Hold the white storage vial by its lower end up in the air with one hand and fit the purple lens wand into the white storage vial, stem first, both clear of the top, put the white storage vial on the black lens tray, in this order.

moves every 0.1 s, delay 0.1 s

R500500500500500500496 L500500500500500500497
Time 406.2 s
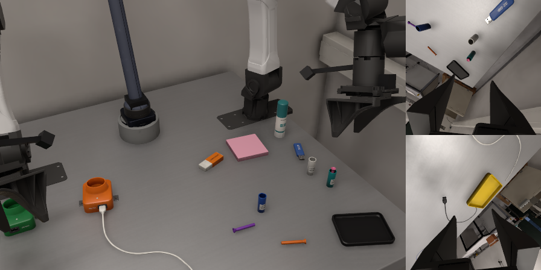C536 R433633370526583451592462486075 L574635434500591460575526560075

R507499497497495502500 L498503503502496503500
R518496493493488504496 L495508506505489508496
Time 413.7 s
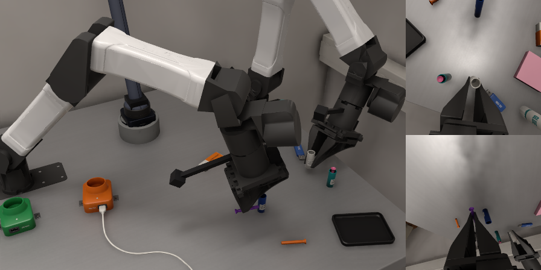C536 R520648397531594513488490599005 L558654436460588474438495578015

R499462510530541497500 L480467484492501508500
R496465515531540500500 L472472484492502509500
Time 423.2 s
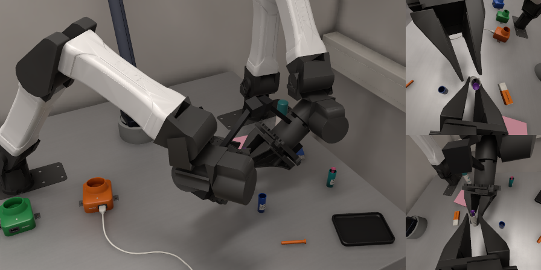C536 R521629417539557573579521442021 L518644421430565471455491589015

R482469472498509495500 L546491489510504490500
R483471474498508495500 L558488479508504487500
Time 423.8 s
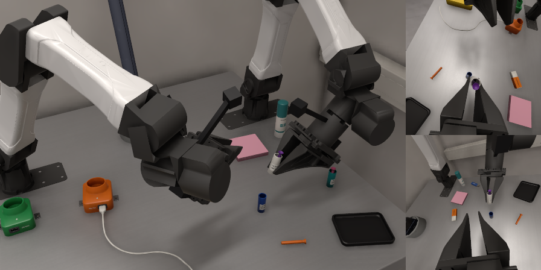C536 R516621406549557566573514434021 L537639410439575476455491589015

L565528478510504487500
L560534479510504488500
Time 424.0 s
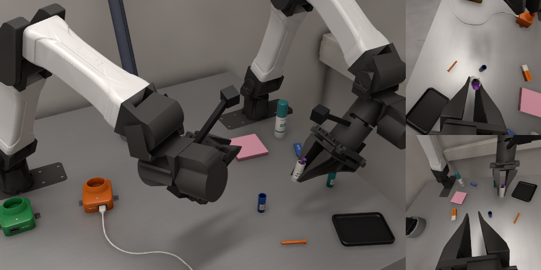C536 R516620406549557566573514433021 L547639405443579477455493589015

L556537480509503489500
L550536482508503490500
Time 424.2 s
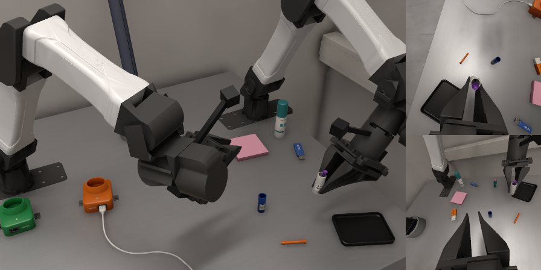C536 R516620406549557566573514433021 L558644399449584481455493589015

L543532485506502492500
L534525489504502494500
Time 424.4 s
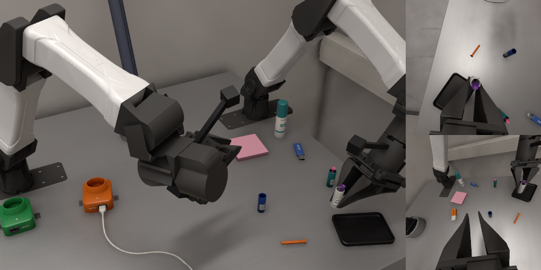C536 R516620406549557566573514433021 L564648396452586482455493589015

L525518492
L517513497
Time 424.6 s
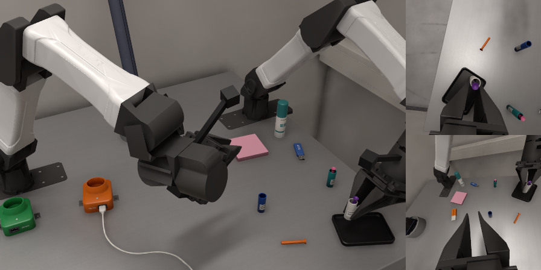C536 R516620406549557566573514433021 L570652393455588484455494589015

L510509500502501498500
hold
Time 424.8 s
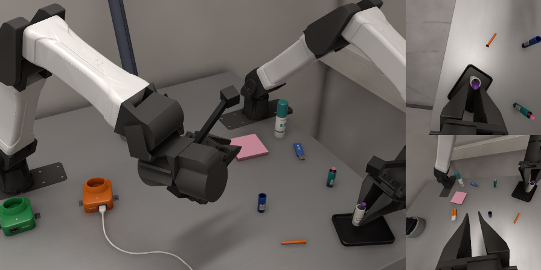C536 R516620406549557566573514433021 L572653392456588484455494589015

hold
hold
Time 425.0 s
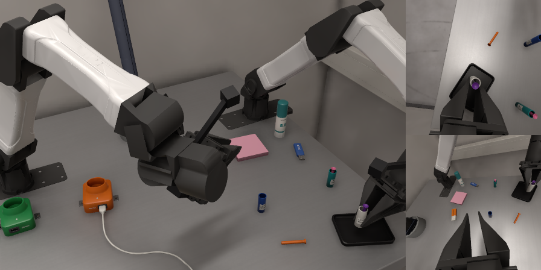C536 R516620406549557566573514433021 L572653392456589484456494589015

L504512503
L505518503502501498500
L506523503503500498500
L507527503504500498500
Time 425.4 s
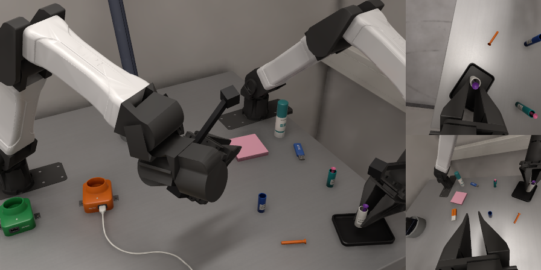C536 R516620406549557566573514433021 L573653391457589484456495589015

L505531504505499498500
L504533505
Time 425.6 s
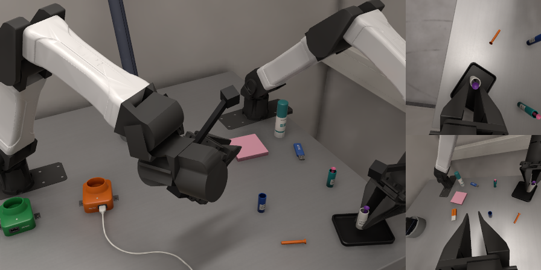C536 R516620406549557566573514433021 L573654391458589484456495589015

L502531506505499500500
L502528506
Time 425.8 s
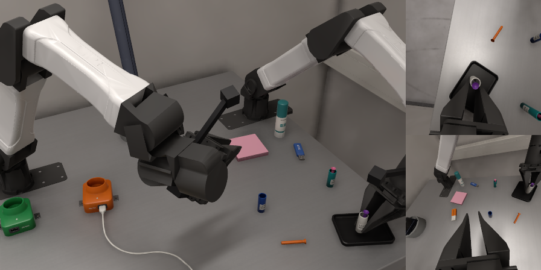C536 R516620406549557566573514433021 L573657392458590485456494589015

L501525506504499501500
L501522506504499501500
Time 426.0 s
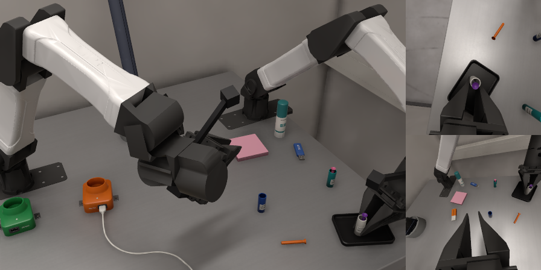C536 R516620406549557566573514433021 L573660392458590486456494589015

hold
hold
L500507502502499500505
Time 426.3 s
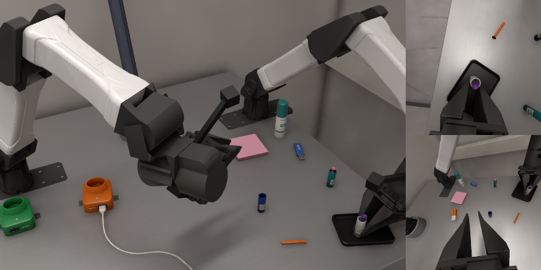C536 R516620406549557566573514433021 L573660392458590485456494589015

L500496500500500500500
L502489501498499499500
